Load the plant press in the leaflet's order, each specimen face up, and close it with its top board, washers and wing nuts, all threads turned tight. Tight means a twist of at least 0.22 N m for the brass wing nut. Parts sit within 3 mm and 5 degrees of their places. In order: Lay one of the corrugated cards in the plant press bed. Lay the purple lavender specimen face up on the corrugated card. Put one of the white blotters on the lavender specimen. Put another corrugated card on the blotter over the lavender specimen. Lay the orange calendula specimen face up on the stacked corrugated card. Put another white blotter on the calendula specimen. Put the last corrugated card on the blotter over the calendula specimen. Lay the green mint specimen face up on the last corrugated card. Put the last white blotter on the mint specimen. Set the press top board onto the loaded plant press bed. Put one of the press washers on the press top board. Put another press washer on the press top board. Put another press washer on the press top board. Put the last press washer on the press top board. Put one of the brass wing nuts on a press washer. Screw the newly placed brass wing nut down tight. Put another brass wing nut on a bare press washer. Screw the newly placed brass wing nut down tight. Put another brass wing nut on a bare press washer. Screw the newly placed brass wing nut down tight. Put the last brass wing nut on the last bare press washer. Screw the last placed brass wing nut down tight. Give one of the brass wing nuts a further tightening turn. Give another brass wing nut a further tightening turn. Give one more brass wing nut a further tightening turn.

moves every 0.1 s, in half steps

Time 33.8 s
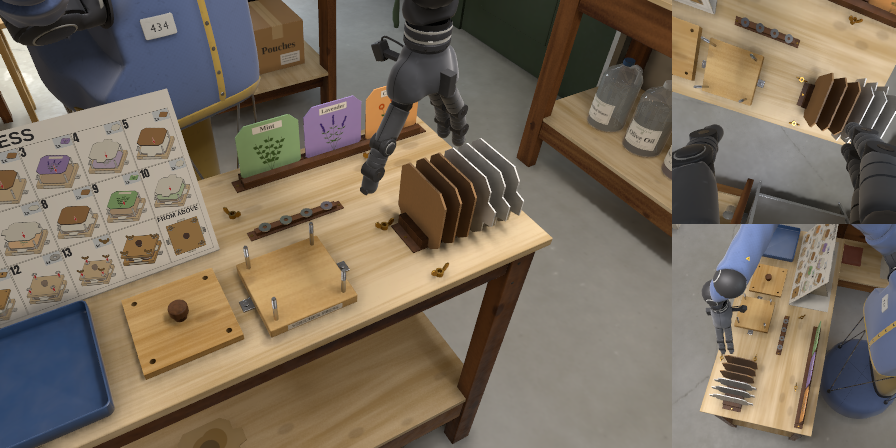C544 R529625416500600500574500567152t500408677i515590678m485590678e420518404

R501498504
B499502499
B498507496
B496515491
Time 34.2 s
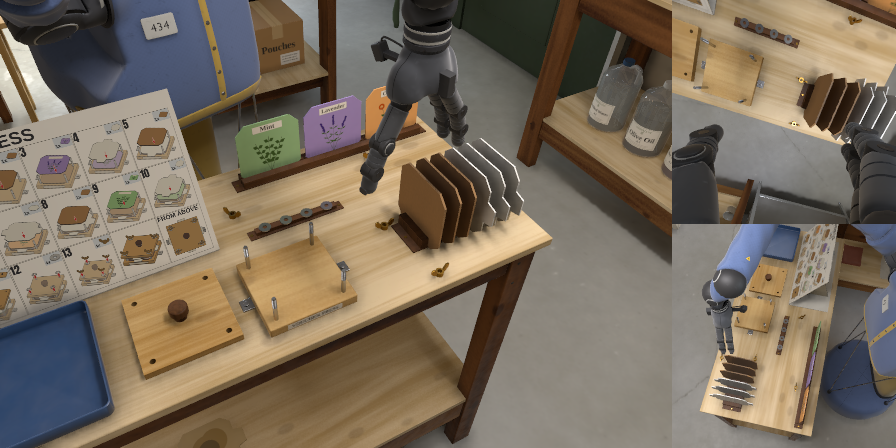C544 R529625416500600501575499567152t500408677i515590678m485590678e420518405

R501496506 B494523487
B492530483
B490537479
B488544475
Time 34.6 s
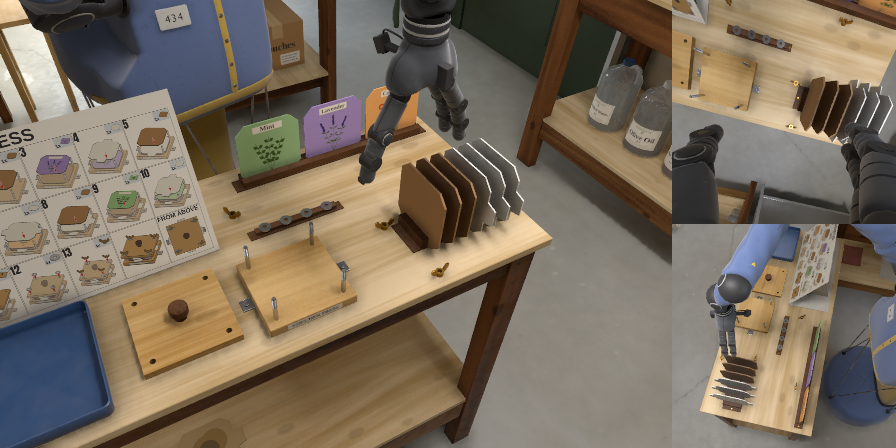C544 R530625421500600500577500563152t500408677i515590678m485590678e420518415

B487551471
B486555468
B484561465
B483564464
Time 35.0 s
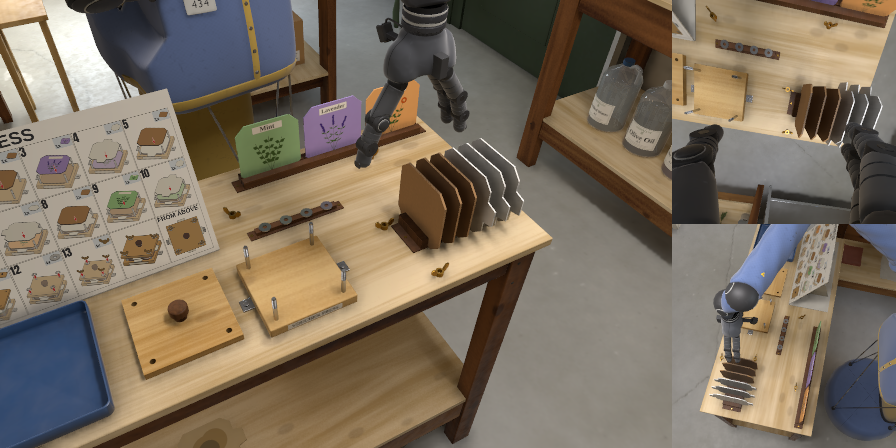C544 R530625429500600500583500555152t500408677i515590678m485590678e420518432

B483568462
B482572460
B482572459
B482573459
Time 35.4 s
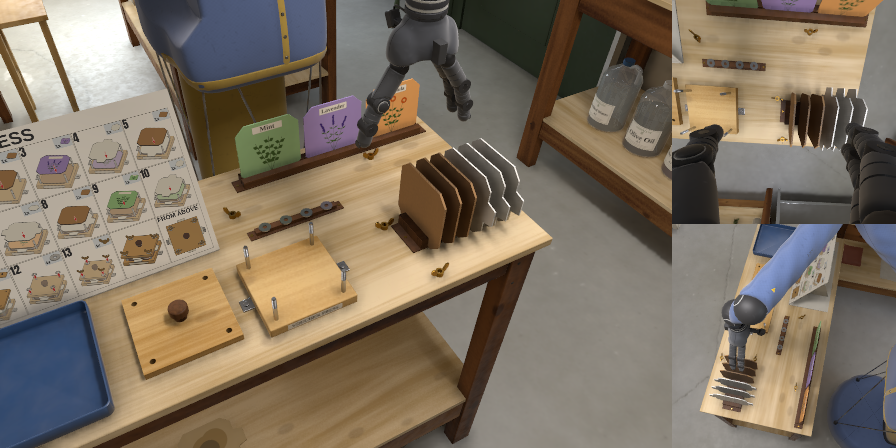C544 R532625440500600500589500545152t500408677i515590678m485590678e424518455

B482573459
B482572459
B483569460
B483567462
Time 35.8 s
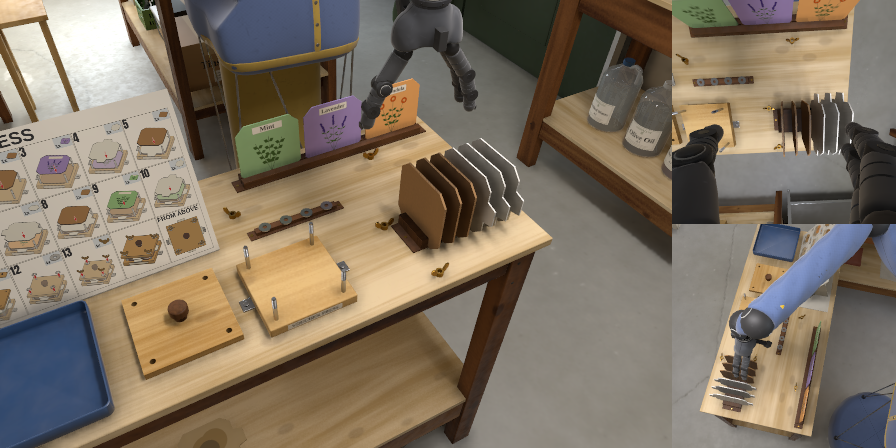C544 R535625449500600500594500534152t500408677i515590678m485590678e429518477

B484563464
B485559467
B486554470
B487548473
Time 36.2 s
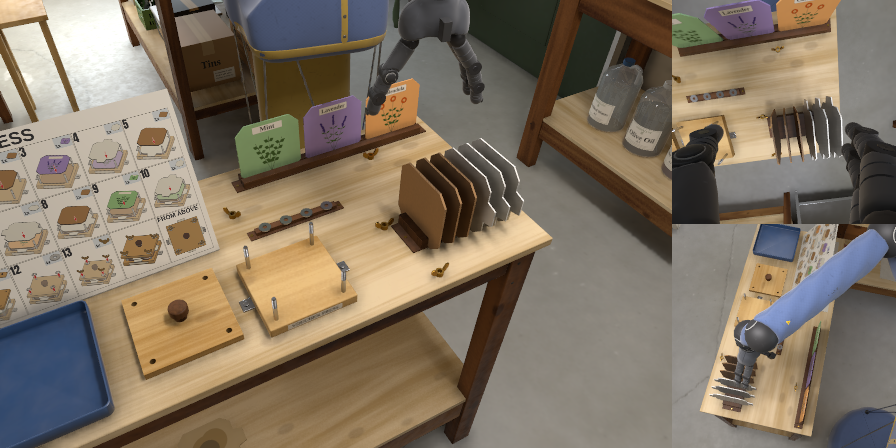C544 R539625457500600500597500525152t500408677i515590678m485590678e435518495

B489542476
B491534481
B493527484
B495519489
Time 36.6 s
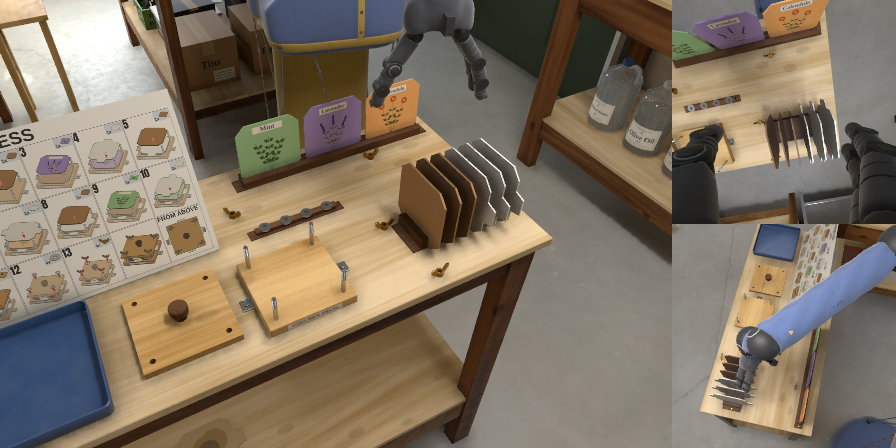C544 R541625461500600500598500520152t500408677i515590678m485590678e440518505

B497512493
hold
hold
hold
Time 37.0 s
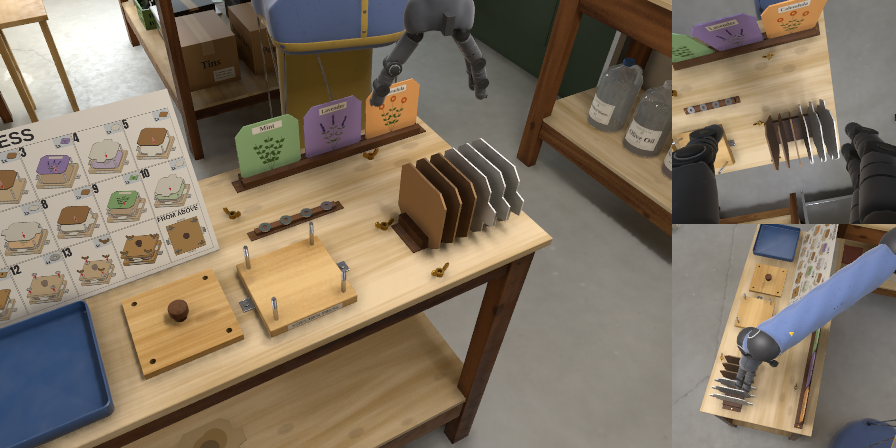C544 R541625461500600500598500519152t500408677i515590678m485590678e441518508

hold
hold
R502498502500492500500t500506500i500494500m500494500
R502502498500482500500t500512500i500488500m500488500
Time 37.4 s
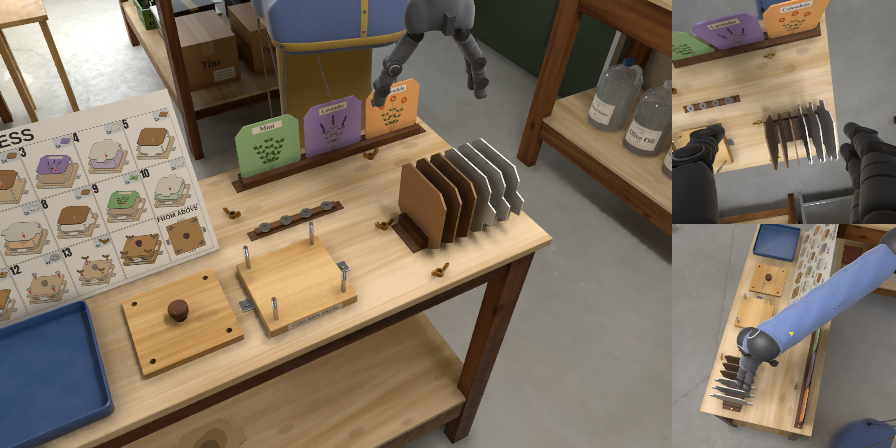C544 R541625461500600500597499523151t500412677i515586679m485586679e442518508

R499504494498468502500t500511500i500489500m500489500
R500506490498454502500t500509499i500490499m500490499
R500508488498442502500t500507499i500489499m500489499e522488509
R502510488498436502500t500506500i500489500m500489500
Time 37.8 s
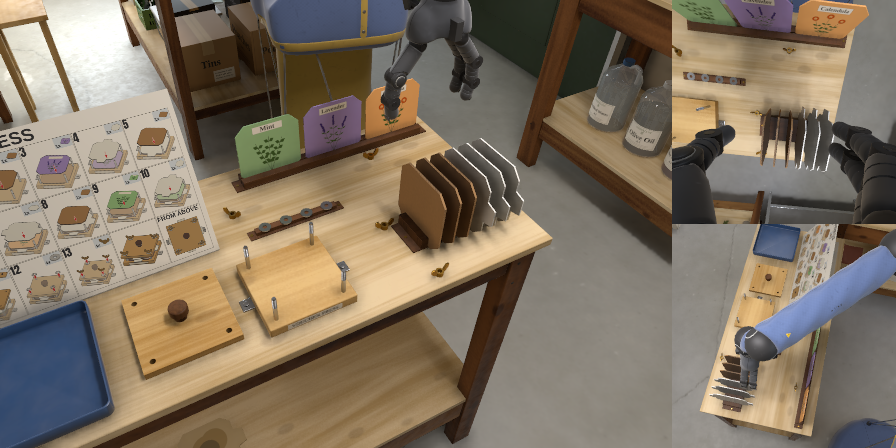C544 R540627458499600499583501555122t500425676i515570678m485570678e444516509

R500510488496434503500t500506500i500488500m500488500
R498510486496434503500t500507500i500488500m500488500
R498510488496436503500t500508500i500488500m500488500e516488512
R500510488496434503500t500508500i500488500m500488500e516488512
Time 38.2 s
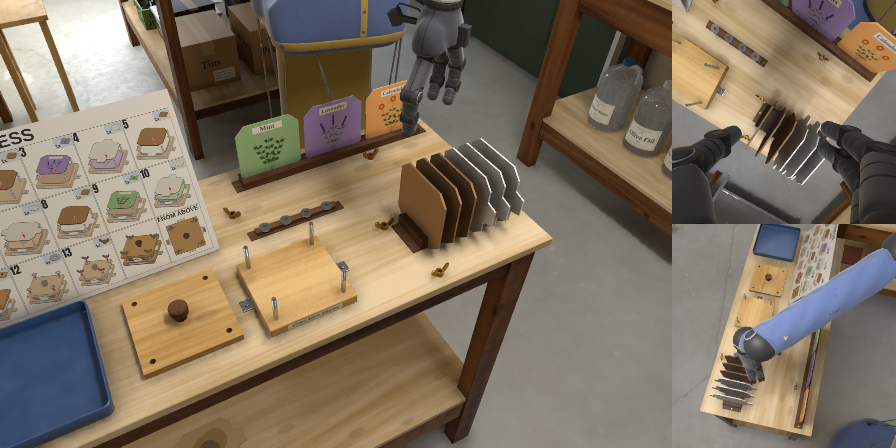C544 R540630455498600497549504587099t500434677i515556678m485556678e447513511

R502508488496434501500t500509500i500488500m500488500e509490509
R500508486496434499500t500509500i500488500m500488500e505492507
R498510486496434499500t500510500i500488500m500488500e493506495
R498510486496434501500t500510500i500488500m500488500e487518484
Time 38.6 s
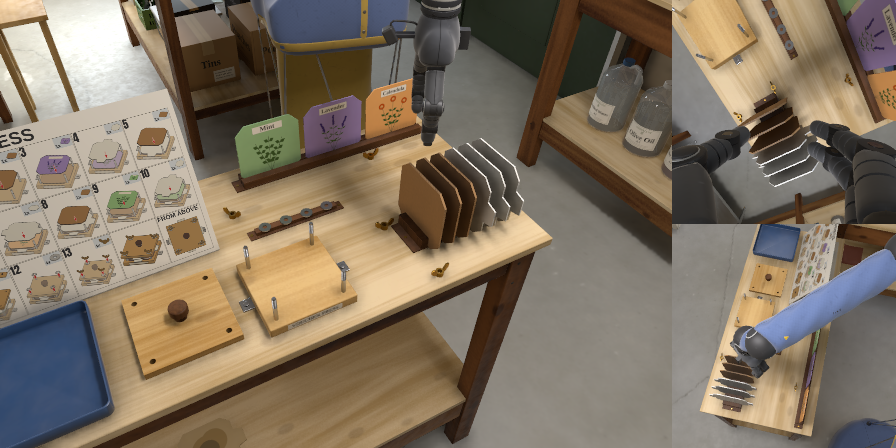C544 R540632452500600494502506600073t500445677i515541678m485541678e448511513

R498510486496436501500t500510500i500488500m500488500e487518484
R500510486496436499500t500512500i500488500m500488500e483522480
R500510488498436498500t500512500i500488500m500488500e481520483
R498510486498434498500t500512500i500495500m500495500e484516486
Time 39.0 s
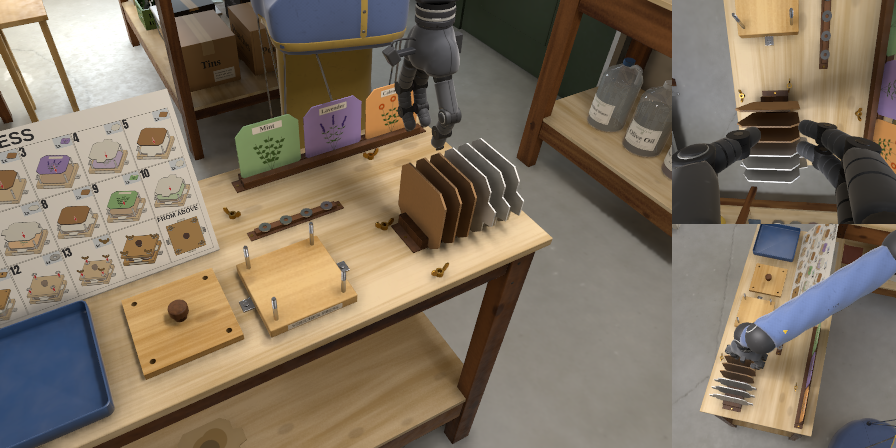C544 R539635448504600493457508590044t500460677i515527678m485527678e445514510

R500510486496434499500t500512500i500495500m500495500e479524481
R500510486495434497500t500512500e479524481
R498510486497436496500t500503499i500497499m500497499e484516488
R498508486497434496500t500510496i500490497m500490497e483526482
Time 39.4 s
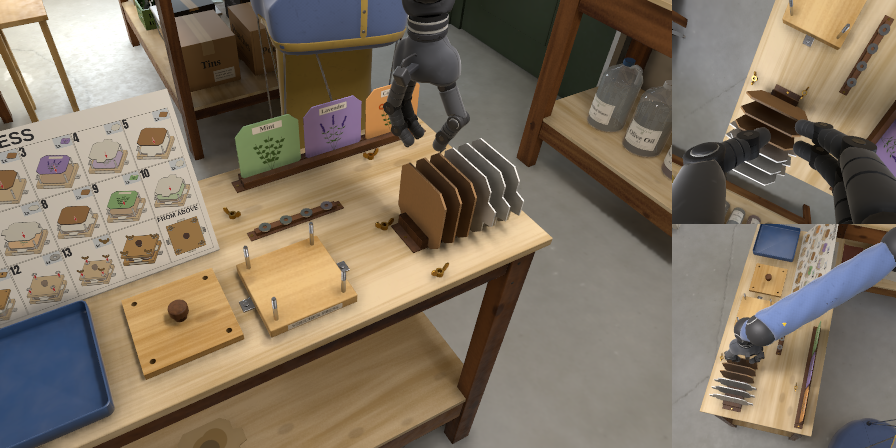C544 R539637444509599494421511560030t500471676i515523678m485523678e441517508

R500508486498434498500t500502500i500499500m500499500e485528480
R497510484497434496500t500509498i500495499m500495499e486530478
R500510486499434496500t500498502i500505502m500505502e491528479
R500510486499434496500t500499501i500504501m500504501e499522484
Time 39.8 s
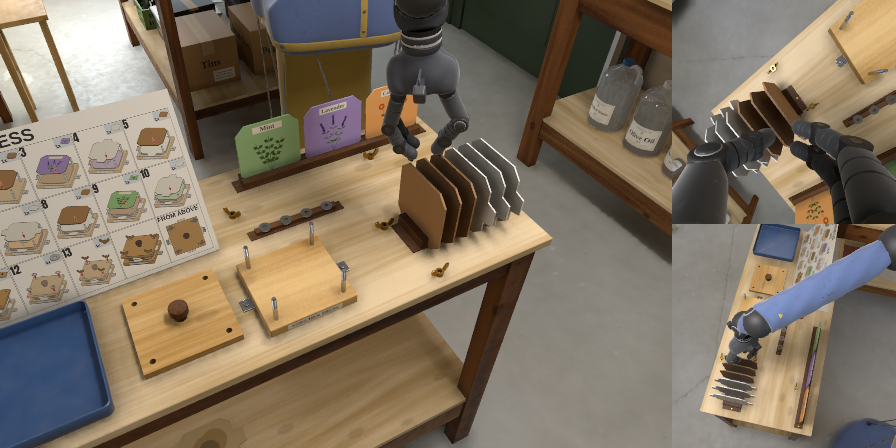C544 R538640441513599498402513517022t500476676i515521678m485521678e438522505

R499510484499434496500e505524483
R500510486499434496500e507526483
R500510486500440498500e509528482
R500506488500446498500e511530480
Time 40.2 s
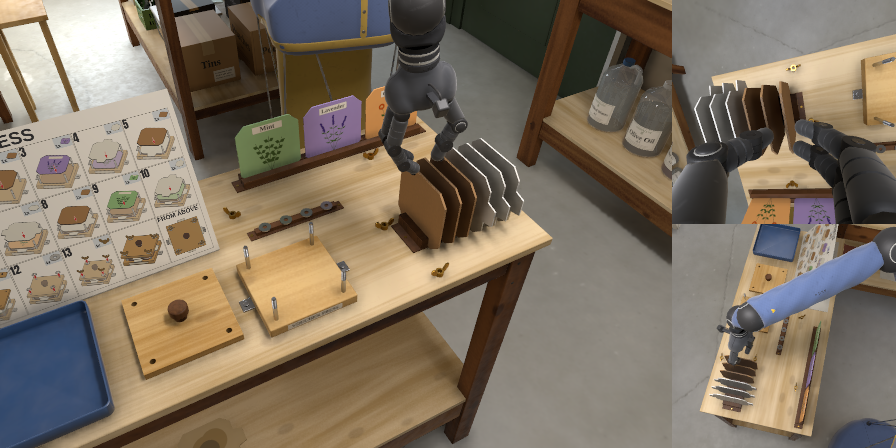C544 R538642437515599504405515472026t500475676i515523678m485523678e439526502

R501504492502460498500e512524484
R499502496502474498500
R502500500500488500500
hold
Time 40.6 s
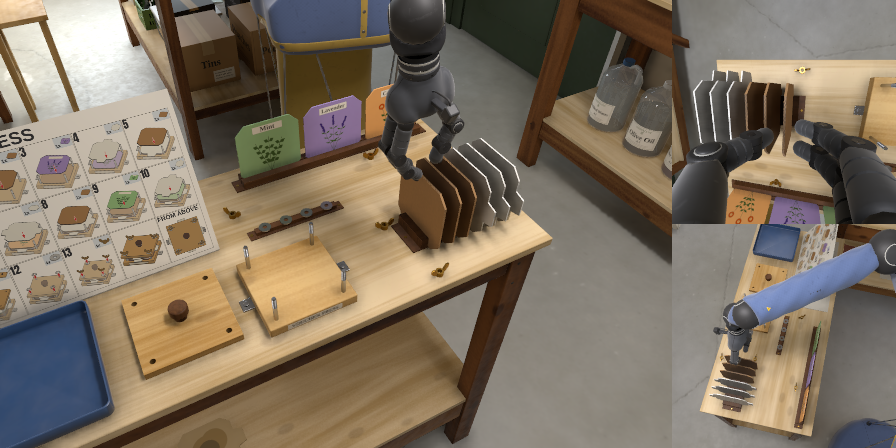C544 R538643436515599507411516457026t500475676i515523678m485523678e440528501

hold
hold
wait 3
R503494506
hold
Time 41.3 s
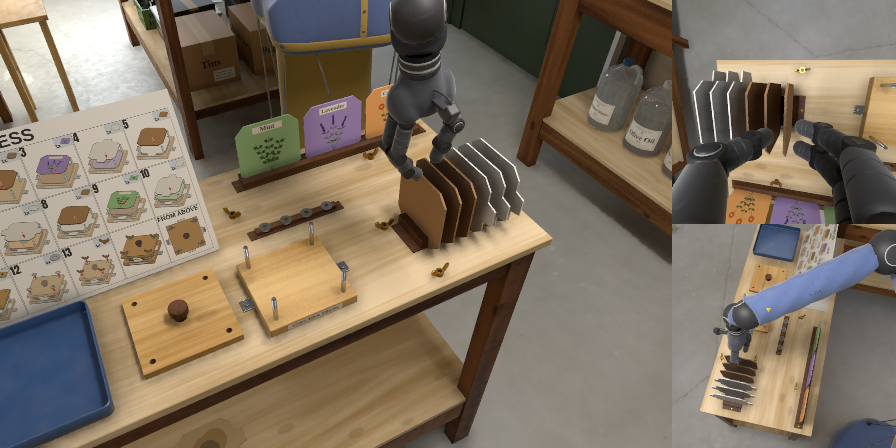C544 R538643436515599507411516457026t500475676i515523678m485523678e440528501

hold
hold
R505506503t500504500i500495500m500495500
R507516503
R507526503t500504500i500495500m500495500
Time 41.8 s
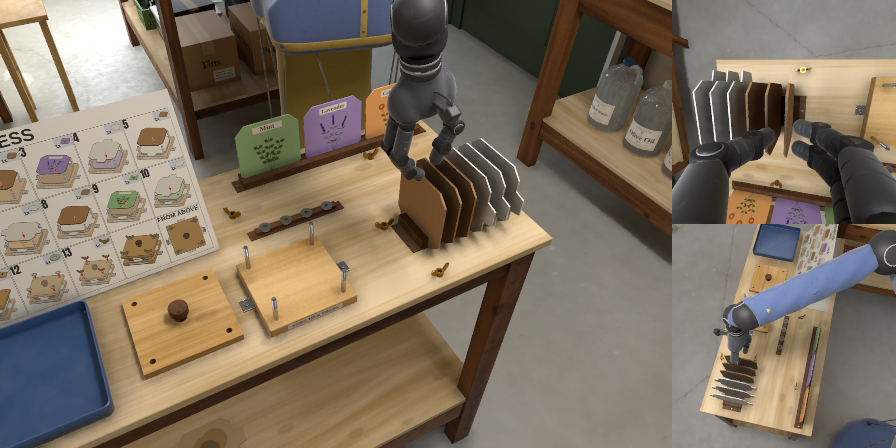C544 R538645437515599507411516457020t500478676i515520678m485520678e441529500

R506532501t500504501i500496500m500496500
R504532501t500502499i500498499m500498499
R500528500t500509497i500492498m500492498
R498520500t500503499i500498499m500498499
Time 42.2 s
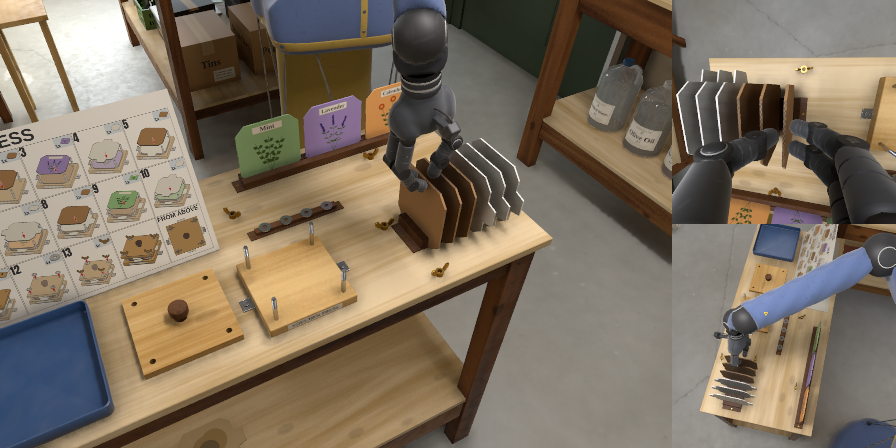C544 R539651436514599507411516457010t500483675i515515677m485515677e441532498

R498514502t500506499i500495499m500495499
R500506502t500497502i500503501m500503501
hold
hold
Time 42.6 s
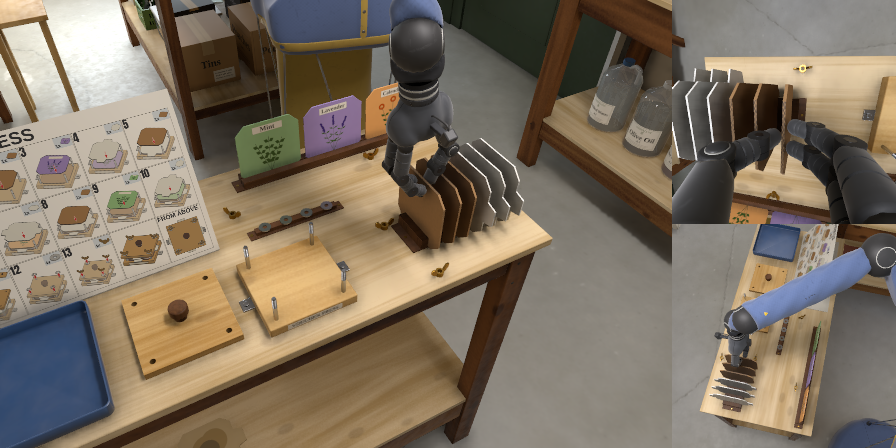C544 R538654436515599507411516457008t500484676i515515677m485515677e441534498

hold
R503496504496498503500t500504500i500497500m500497500
R503496504495498507500m500496500
R505496505494500513500t500505500i500496500e538502500
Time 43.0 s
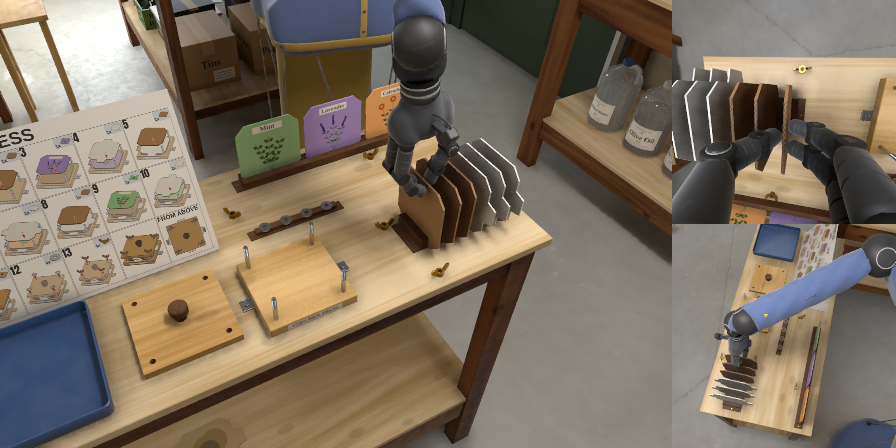C544 R538654436513599506411514456005t500486676i515514678m485514678e443532498

R507498505491500518500t500504500i500496500m500496500e546510497
R507498505491500518500t500504500i500496500m500496500
R505494503492500515500t500501500i500501500m500501500
R503486504t500505497i500497498m500497498
